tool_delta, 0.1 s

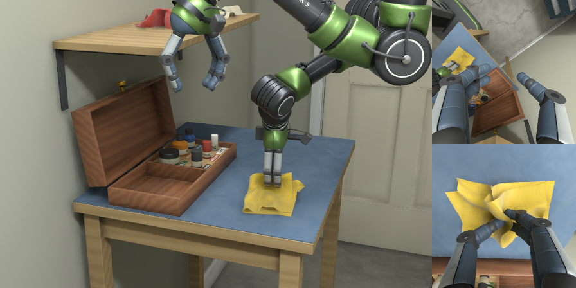R 137 514 1203, 0 100 0, -21 0 -98, 0, tips 0 -6 142, 12 9 145, -12 8 145. L -41 218 959, -5 100 2, -89 -3 -45, 45, tips 0 31 146, 12 -30 146, -12 -31 146. Base. Camera 559, 0 33 94, 100 0 0

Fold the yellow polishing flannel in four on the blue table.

R501499500500500500501t500520488i500482491m500483492 L500500500500500500501t500500500i500500500m500500500
